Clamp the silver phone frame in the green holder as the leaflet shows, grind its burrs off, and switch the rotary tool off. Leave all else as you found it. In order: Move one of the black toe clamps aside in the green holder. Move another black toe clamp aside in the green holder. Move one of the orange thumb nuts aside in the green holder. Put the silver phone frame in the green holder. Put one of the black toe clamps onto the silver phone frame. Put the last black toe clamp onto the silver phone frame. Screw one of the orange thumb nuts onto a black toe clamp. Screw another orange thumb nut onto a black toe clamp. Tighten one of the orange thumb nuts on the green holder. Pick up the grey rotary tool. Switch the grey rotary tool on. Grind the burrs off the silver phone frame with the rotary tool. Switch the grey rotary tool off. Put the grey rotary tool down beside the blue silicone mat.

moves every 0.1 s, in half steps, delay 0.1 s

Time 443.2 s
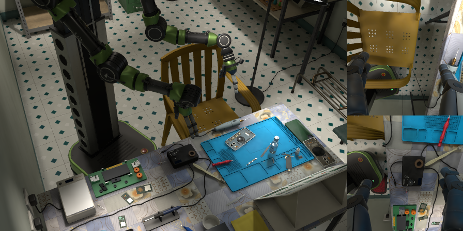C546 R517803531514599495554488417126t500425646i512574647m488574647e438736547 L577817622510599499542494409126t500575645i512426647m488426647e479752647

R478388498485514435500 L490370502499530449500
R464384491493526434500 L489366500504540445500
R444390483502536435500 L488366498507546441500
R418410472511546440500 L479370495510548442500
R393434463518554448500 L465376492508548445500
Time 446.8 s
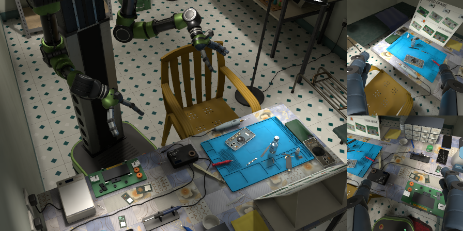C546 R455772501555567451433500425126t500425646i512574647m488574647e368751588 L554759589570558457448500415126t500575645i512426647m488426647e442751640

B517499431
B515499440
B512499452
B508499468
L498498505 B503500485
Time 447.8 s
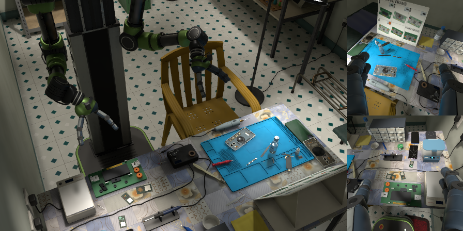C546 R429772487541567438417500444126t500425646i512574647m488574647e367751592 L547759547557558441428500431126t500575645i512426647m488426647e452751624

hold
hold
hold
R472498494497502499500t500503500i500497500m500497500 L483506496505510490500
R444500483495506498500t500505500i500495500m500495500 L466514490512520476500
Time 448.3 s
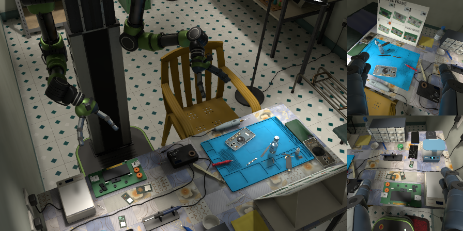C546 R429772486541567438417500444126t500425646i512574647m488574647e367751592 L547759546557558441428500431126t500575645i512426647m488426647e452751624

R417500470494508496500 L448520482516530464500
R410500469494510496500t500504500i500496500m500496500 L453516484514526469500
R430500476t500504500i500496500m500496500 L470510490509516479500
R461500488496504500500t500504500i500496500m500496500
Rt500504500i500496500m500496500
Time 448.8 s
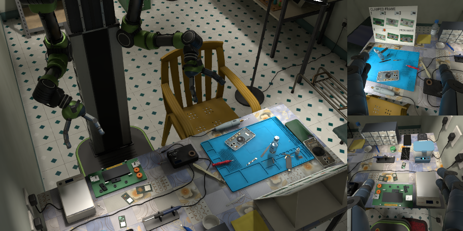C546 R415772481540564435414501448117t500432646i512566647m488566647e373750593 L540762543558552437420519442126t500575645i512426647m488426647e448750629

Rt500504500i500496500m500496500
Rt500504500i500496500m500496500
Rt500504500i500496500m500496500
Rt500504500i500496500m500496500
R498506501t500504500i500496500m500496500e500506500 L499506503e500506500
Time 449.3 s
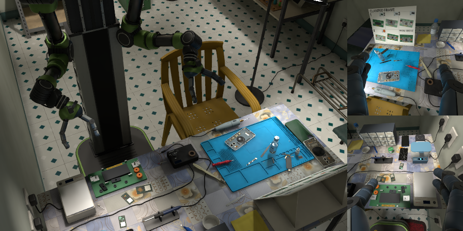C546 R414772481539563434414500449104t500439646i512560647m488560647e373750594 L540763543558552437420520443126t500575645i512426647m488426647e448750629

R498520501t500504500i500496500m500496500e500522500 L499520503e500522500
R498538501t500504500i500496500m500496500e500540500 L499540503e500540500
R501552502t500504500i500496500m500496500e500552500 L500552500e500552500
R501552502t500504500i500496500m500496500e500556500 L500552500e502556499
R501542502t500504500i500496500m500496500e500546500 L500542500e502546499
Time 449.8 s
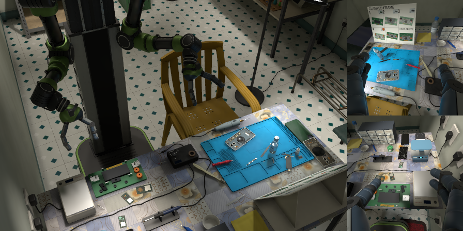C546 R414777481539563433414500449092t500445646i512554647m488554647e373755594 L540768543558552437420520443126t500575645i512426647m488426647e448754629

R498524501t500504500i500496500m500496500
R498510501t500504500i500496500m500496500 L499510503
Rt500504500i500496500m500496500
Rt500504500i500496500m500496500
Rt500504500i500496500m500496500
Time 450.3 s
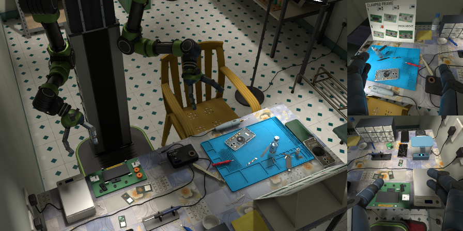C546 R414783481539563433414500449081t500451646i512549647m488549647e373761594 L540773543558552437420520443126t500575645i512426647m488426647e448760629

Rt500504500i500495500m500495500
Rt500504500i500495500m500495500
Rt500504500i500495500m500495500
Rt500504500i500495500m500495500
Rt500505500i500495500m500495500
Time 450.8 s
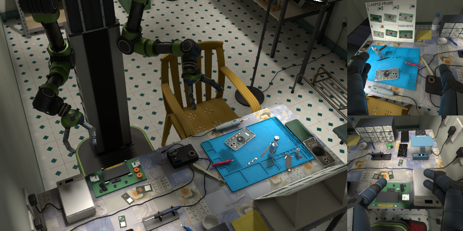C546 R414783481539563434414500449068t500456646i512542647m488542647e373761594 L540773543558552437420520443126t500575645i512426647m488426647e448760629

Rt500505500i500495500m500495500
Rt500505500i500495500m500495500
Rt500505500i500495500m500495500
Rt500505500i500495500m500495500
Rt500505500i500495500m500495500
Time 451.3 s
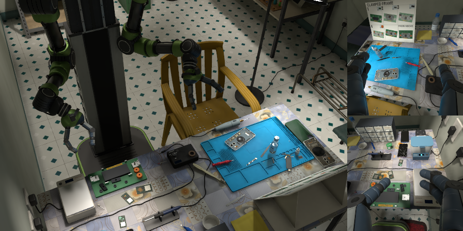C546 R414783481539563434414500449054t500464646i512535647m488535647e373761594 L540773543558552437420520443126t500575645i512426647m488426647e448760629

Rt500506500i500495500m500495500
Rt500506500i500494500m500494500
Rt500506500i500494500m500494500
Rt500506500i500494500m500494500
Rt500506500i500494500m500494500
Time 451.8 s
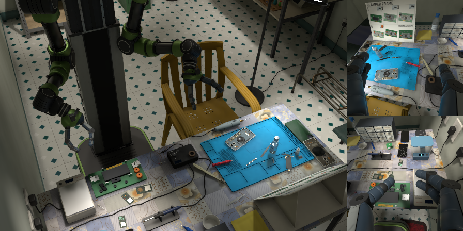C546 R414783481539563434414500449038t500472646i512527647m488527647e373761594 L540773543558552437420520443126t500575645i512426647m488426647e448760629

Rt500506500i500494500m500494500
Rt500506500i500494500m500494500
Rt500506500i500494500m500494500
Rt500506500i500494500m500494500
Rt500506500i500494500m500494500
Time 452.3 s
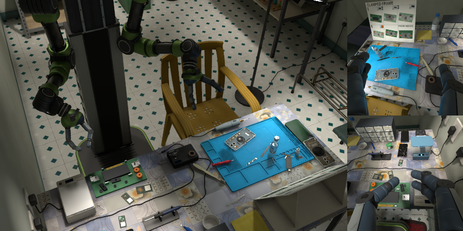C546 R414783481539563434414500449020t500481646i512518647m488518647e373761594 L540773543558552437420520443126t500575645i512426647m488426647e448760629

Rt500506500i500494500m500494500
Rt500506500i500494500m500494500
Rt500506500i500494500m500494500
Rt500506499i500494499m500494499
R488500498500502500500t500502499i500498499m500498499 L497500493502506495500
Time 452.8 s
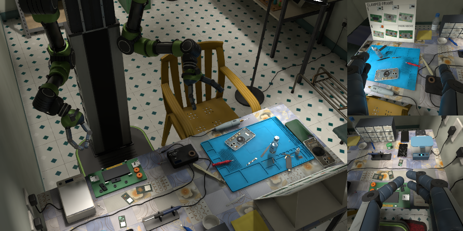C546 R414783481539563434414500449000t500491646i512509647m488509647e373761594 L540773543558552437420520443126t500575645i512426647m488426647e448760629

R468500489499504498500t500509496i500492497m500492497 L495504476504516483500
R445500481497506497500t500519490i500485493m500485493 L491508454507528469500
R427500473494508496500t500528481i500478487m500478487 L485512435511540457500
R423500472494508496500t500521486i500482490m500482490 L477516421516550447500
R423500472495508498500t500514492i500488494m500488494 L469516411517558440500
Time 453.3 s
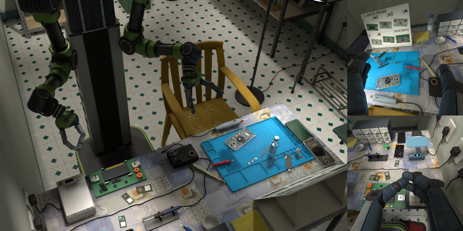C546 R407783478539562432413500451000t500500642i512503645m488503645e376761592 L539774537557546432418533454126t500575645i512426647m488426647e451761630

R428500475495508498500t500505497i500495498m500495498 L458518405516564436500
R435500476495508498500t500499500i500499500m500499500 L449518404514566437500
R443500481t500494502i500503501m500503501 L437522405514568437500
R453500484496506500500i500503501m500503501 L429522407513570439500
R466500490 L421524413511570440500
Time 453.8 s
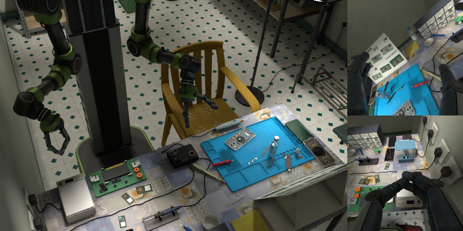C546 R392783472536558427410501456000t500498642i512503645m488503645e380763586 L529778516538532413433574498126t500575645i512426647m488426647e463763627

R481500495 L412526419511572442500
Ri500502501m500502501 L405530423510572442500
Rt500497501 L399532430510574442500
L395536436508574443500
Ri500502501m500502501 L392538444508576443500
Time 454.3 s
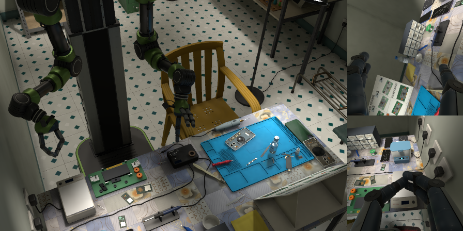C546 R388783471535558426410500457000t500497642i512504646m488504646e381763585 L512784500507529405471592526126t500575645i512426647m488426647e469764622

L388540451507576446500
Ri500501500m500501500 L385542459507578448500
L386544467507578448500
Rt500511495i500491496m500491496 L387546476507578448500
Rt500522486i500482490m500482490 L388548484507578448500
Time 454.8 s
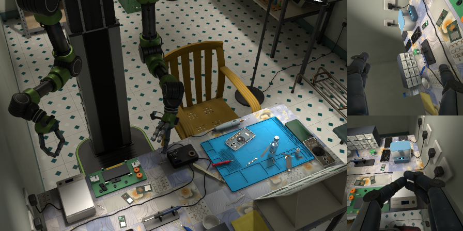C546 R388783471535558426410500457000t500495643i512506646m488506646e381763585 L488792490470539413525591532126t500575645i512426647m488426647e474765614

Rt500524483i500480488m500480488 L391548489506578450500
Rt500516490i500486492m500486492 L393550495506578450500
Rt500507496i500492496m500492496 L397548502506578450500
Rt500501499i500497499m500497499 L402550508506580450500
Rt500496502i500502501m500502501 L406548511506580450500
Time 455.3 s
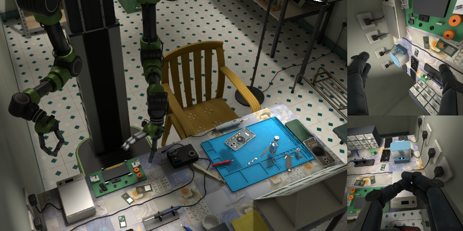C546 R388783471535558426410500457000t500501640i512502644m488502644e381763585 L465803488446558440568573509126t500575645i512426647m488426647e475764606

Rt500493503i500504502m500504502 L412548515506580450500
Ri500504502m500504502 L417544518506578450500
L424542519506578450500
L427540522506578450500
Rt500504498i500496498m500496498 L432536523506578450500
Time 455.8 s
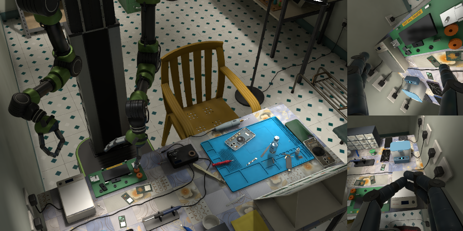C546 R388783471535558426410500457000t500495643i512506646m488506646e381763585 L447814491446580475583546468126t500575645i512426647m488426647e472763597

Rt500517491i500486493m500486493 L438532522506576450500
Rt500527483i500478487m500478487 L445524519505572453500
Rt500523485 L451518517507568457500
Rt500513492i500487493m500487493 L457514517505562459500
Rt500506496i500493497m500493497 L463512515505554464500
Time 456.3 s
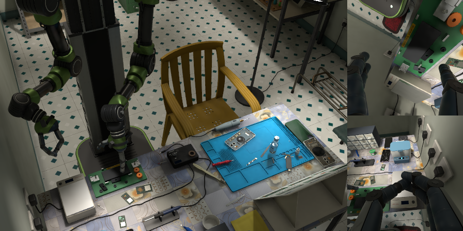C546 R388783471535558426410500457000t500502639i512501644m488501644e381763585 L435821496471596502566522428126t500575645i512426647m488426647e466761590

Rt500501499i500497499m500497499 L471518514504544471500
Rt500496502i500502501m500502501 L476530510502534478500
Rt500493503i500505502m500505502 L486540508500524485500
Rt500493503 L493544505
L497536503
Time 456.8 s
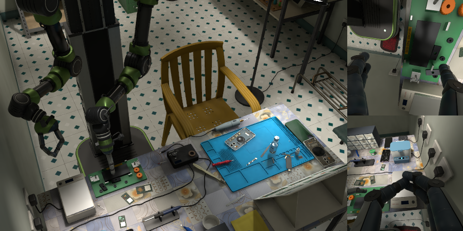C546 R388783471535558426410500457000t500499641i512504645m488504645e381763585 L430826498493599510545512411126t500575645i512426647m488426647e461760586

hold
Rt500504498i500496498m500496498
Rt500517491i500486493m500486493
Rt500527482i500478487m500478487
Rt500495503i500502502m500502502
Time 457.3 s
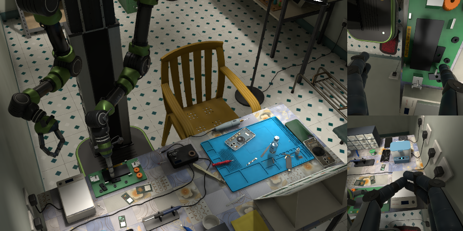C546 R388783471535558426410500457000t500497641i512504645m488504645e381763585 L429830498495599510543511410126t500575645i512426647m488426647e460759586

hold
Rt500491505i500504503m500504503
Rt500491503i500503501m500503501
R503496503t500496501i500500499m500500499 L503498503
Rt500510494i500490495m500490495
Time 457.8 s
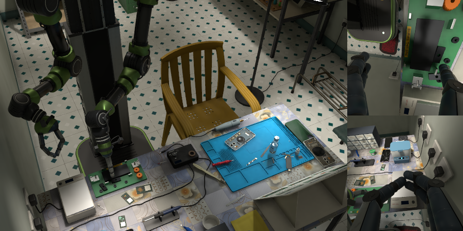C546 R388783471535558426410500457000t500492644i512506647m488506647e381763585 L429830498495599510543511410126t500575645i512426647m488426647e460759586

Rt500523485i500481489m500481489
Rt500527482i500478487m500478487
Rt500518488i500484491m500484491
Rt500509495i500491496m500491496
Rt500503498i500496498m500496498 L501502502
Rt500498502i500501501m500501501 L509514505
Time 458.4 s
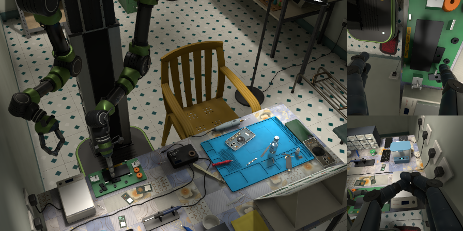C546 R388783471535558426410500457000t500499639i512500644m488500644e381763585 L430830498495599510543511410126t500575645i512426647m488426647e461759586

Rt500492504i500505503m500505503 L514528509
Rt500492503i500505502m500505502 L517538511
Ri500504502m500504502 L512536508500502500500
Ri500503501m500503501 L506524504
Rt500510495i500492496m500492496
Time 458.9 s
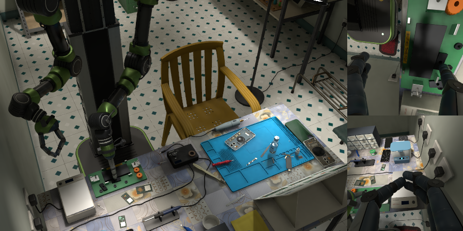C546 R388783471535558426410500457000t500492643i512505646m488505646e381763585 L432836499495599510543511410126t500575645i512426647m488426647e461760587

Rt500523487i500482489m500482489 L501502502500500500500
Rt500527483i500478486m500478486 L501500502
Rt500517490i500485491m500485491
Rt500508496i500491496m500491496
Rt500502499i500496499m500496499 L501500502
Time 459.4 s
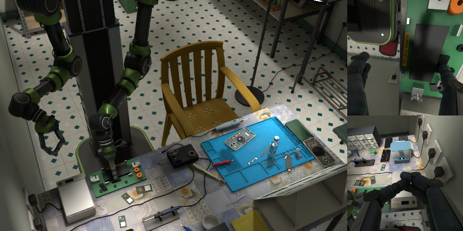C546 R388783471535558426410500457000t500500639i512500644m488500644e381763585 L432837499495599511542512410126t500575645i512426647m488426647e461760586

Rt500497502i500500501m500500501 L501502502
Rt500491504i500505503m500505503 L501506502
Ri500505502m500505502 L501508502
Rt500492503 L501508502
Rt500495502 L501508502
Rt500510495i500491496m500491496 L499508503
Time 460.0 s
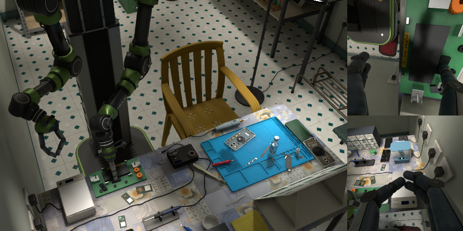C546 R388783471535558426410500457000t500491643i512506646m488506646e381763585 L432839499495599510542512410126t500575645i512426647m488426647e461759586

Rt500523487i500481490m500481490 L501498502
Rt500527482i500478486m500478486
Rt500521486i500481488m500481488
Ri500483490m500483490
Rt500516488i500484490m500484490
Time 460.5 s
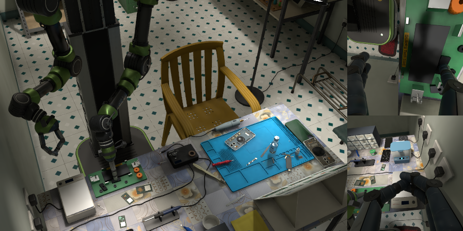C546 R388783471535558426410500457000t500501638i512499643m488499643e381763585 L432838499495599510542511410126t500575645i512426647m488426647e461759586

hold
Rt500514490i500486492m500486492
Rt500509494i500491495m500491495
Rt500504497i500495498m500495498 L503500503
Rt500499500i500500501m500500501 L507502502
Rt500493503i500505503m500505503 L512502502
Rt500490504i500508503m500508503 L513500499
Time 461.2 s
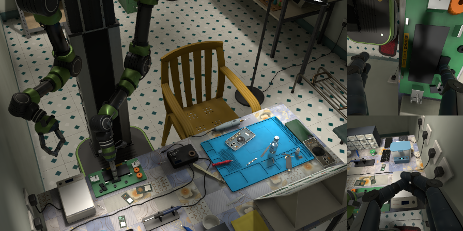C546 R388783471535558426410500457000t500498639i512500644m488500644e381763585 L432839499495599510542511410126t500575645i512426647m488426647e461759586

Ri500507503m500507503 L514500499
L514502499
Rt500509496i500492496m500492496 L514502499
Rt500523487i500481489m500481489 L514502499
Rt500527483i500477486m500477486
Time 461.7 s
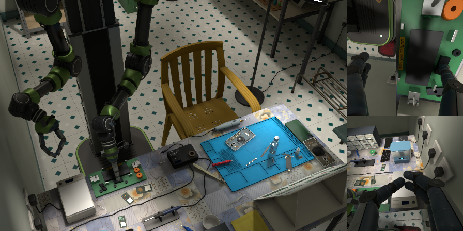C546 R388783471535558426410500457000t500495640i512503645m488503645e381763585 L435839499495599510542511410126t500575645i512426647m488426647e462760586

Rt500518489i500483490m500483490
Rt500510495i500490495m500490495
Rt500504498i500495498m500495498 Lt500499500
Rt500499501i500499500m500499500
Rt500493503i500504502m500504502
Rt500490504i500506503m500506503 L501494502500500500500t500499501
L501488502
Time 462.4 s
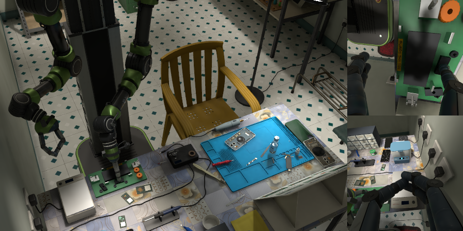C546 R388783471535558426410500457000t500497639i512502645m488502645e381763585 L436839498495599510542511410126t500575645i512426647m488426647e462760586

Ri500504502m500504502 L501478502502500499500
Rt500504500i500497499m500497499 L501466502
Rt500517492i500486493m500486493 L501464502t500501500
Rt500527483i500477486m500477486
Rt500522486i500481488m500481488
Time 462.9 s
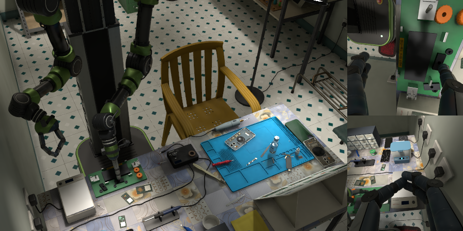C546 R388783471535558426410500457000t500497640i512501645m488501645e381763585 L436834498496599511542511410126t500575646i512426647m488426647e463760587

Rt500512493i500489493m500489493
Rt500505497i500494497m500494497 L501498502
Rt500500501i500499500m500499500
Rt500494503i500504502m500503502 L500496500t500495500i500504500m500504500
Rt500491504i500506503m500506503 L504482488498500501500t500488500i500512500m500512500
L509466468498502501500t500489499i500512500m500512500
L514464447498504501500t500490499i500511500m500511500
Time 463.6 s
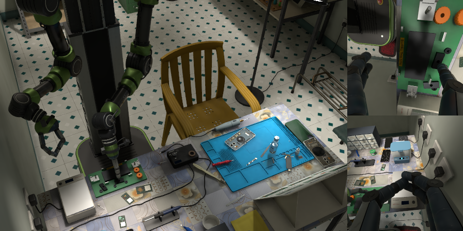C546 R388783471535558426410500457000t500497640i512502645m488502645e381763585 L436832498496599511542512410121t500570646i512432647m488432647e463760587

Rt500503499i500497498m500497498 L517472433498506501500t500490500i500511500m500511500
Rt500517492i500486493m500486493 L518486431497506499500t500489500i500511500m500511500
Rt500527484i500478487m500478487 L518494437t500489500i500511500m500511500
Rt500522486i500481489m500482489 L514502449497504499500t500489500i500511500m500511500
Rt500512492i500488493m500488493 L511508461t500489500i500511500m500511500
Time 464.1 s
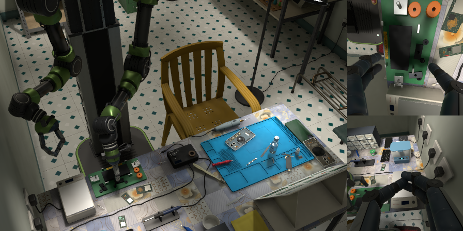C546 R388783471535558426410500457000t500499639i512500644m488500644e381763585 L439828485496599510539511409086t500552646i512450647m488450647e461756577

Rt500505497i500494497m500494497 L508508476t500489500i500511500m500511500
Rt500499500i500498500m500499500 Lt500489500i500512500m500512500
Rt500494503i500503502m500503502 Lt500488500i500512500m500512500
Rt500492504i500506503m500506503 Lt500488500i500512500m500512500
Ri500505502 Lt500487500i500513500m500513500
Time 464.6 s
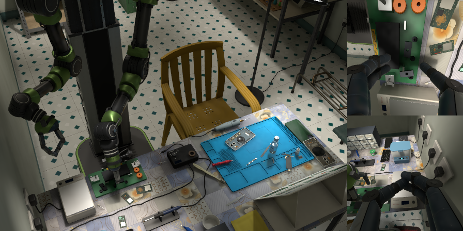C546 R388783471535558426410500457000t500497640i512501645m488501645e381763585 L441829480496599509538510408052t500535646i512467647m488467647e461753572

Lt500487500i500513500m500513500
Rt500504498i500496498m500496498 Lt500493500i500505500m500505500
Rt500518490i500485492m500485492 Lt500491497i500507498m500507498
Rt500527482i500477486m500477486 Lt500482493i500515495m500515495
Rt500522485i500481488m500481488 Lt500499500i500502500m500502500
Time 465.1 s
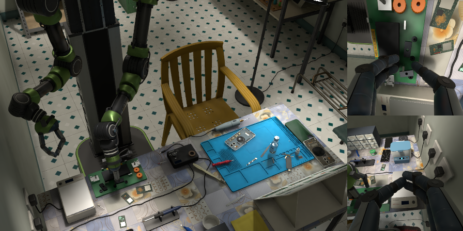C546 R388783471535558426410500457000t500498640i512501644m488501644e381763585 L441829480496600509538510408017t500517644i512483646m488483646e461754572

Rt500512493i500488493m500488493 Lt500500501i500501500m500501500
Rt500506497i500493497m500493497 Lt500506503i500496502m500496502
Rt500501500i500498499m500498499 Lt500497500i500502500m500502500
Rt500495503i500503502m500503502 Lt500490496i500508498m500508498
Rt500491504i500506503m500506503 Lt500501501i500499501m500499501
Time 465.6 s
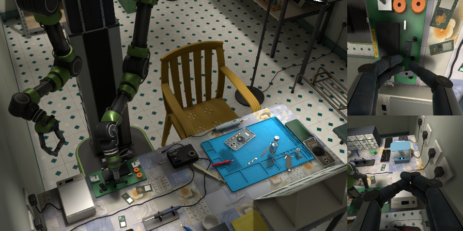C546 R388783471535558426410500457000t500499639i512500644m488500644e381763585 L441829480496600509538510408011t500514645i512486646m488486646e461754572

Li500497501m500497501
Rt500492503
Rt500498501i500501500m500501500 Lt500503501
Rt500513494i500489495m500489495
Rt500525485i500480488m500480488
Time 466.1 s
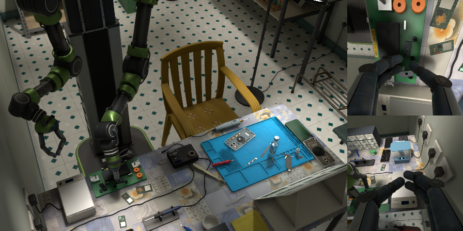C546 R388783471535558426410500457000t500491643i512505647m488506647e381763585 L441829480496600509538510408012t500515645i512486646m488486646e461754572

Rt500525484i500479487m500479487 L507512506
Rt500515491i500486492m500486492 L514532508498502501500
Rt500507496i500492496m500492496 L519548510
Rt500501500i500497499m500497499 L519554510
Rt500496502i500502501m500501501 L514548508
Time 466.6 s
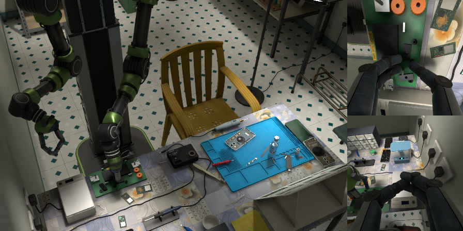C546 R388783471535558426410500457000t500500639i512500644m488500644e381763585 L442833480496600509538510408013t500515646i512486646m488486646e461754572

Rt500491504i500506503m500506503 L509540505
L503526503
hold
Rt500498501i500501500m500501500
Rt500513493i500489494m500489494
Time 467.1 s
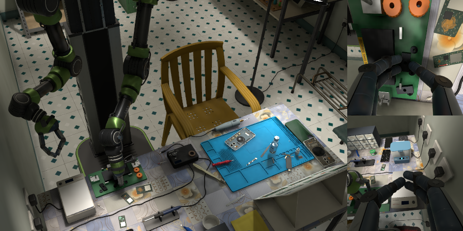C546 R388783471535558426410500457000t500491643i512505647m488505647e381763585 L444841481496600508537509408013t500516646i512486646m488486646e461753571

Rt500524485i500479488m500479488
Rt500525484i500479487m500479487
Rt500515491i500486492m500486492 Lm500499501
Rt500507496i500492496m500492496
Rt500501500i500497499m500497499 Lt500495500i500504500m500504501
Rt500496502i500502501m500502501
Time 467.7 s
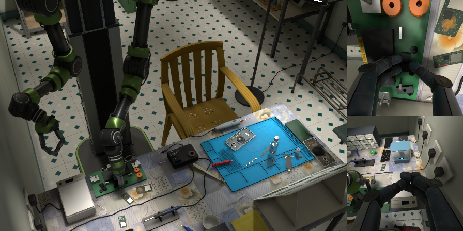C546 R388783471535558426410500457000t500499639i512500644m488500644e381763585 L444841481496600508537509408012t500516646i512486646m488487646e461753571

Rt500491504i500506503m500506503 Lt500500499i500505500m500500499
Lt500497498i500501499m500503498
Lt500493497i500503498m500505497
Rt500499501i500501500m500501500 Lm500505499
Rt500514493i500489494m500489494
